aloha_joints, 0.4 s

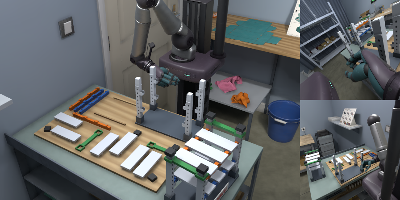R joints 14 42 -27 138 64 90 -113, 238 71 150, -48 77 -42, 83 55 6, 18, tips 15 31 124, 24 64 126, 6 63 126, -10 40 66, -21 39 60. Torso joints 733. Base. Camera 1461 785 969, -68 -49 -55, -57 82 -2
[0.245, 0.726, -0.466, 2.403, 1.114, 1.570, -1.969, 0.19, 0.015, 0.031, 0.124, 0.024, 0.064, 0.126, 0.006, 0.063, 0.126, -0.010, 0.040, 0.066, -0.021, 0.039, 0.060, 0.733, 0.000, 0.000, 0.000]

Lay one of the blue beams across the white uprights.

[0.287, 0.658, -0.570, 2.158, 0.791, 1.614, -2.056, 0.19, 0.015, 0.030, 0.125, 0.023, 0.064, 0.125, 0.006, 0.063, 0.126, -0.010, 0.040, 0.066, -0.021, 0.039, 0.060, 0.734, 0.000, 0.000, 0.000]
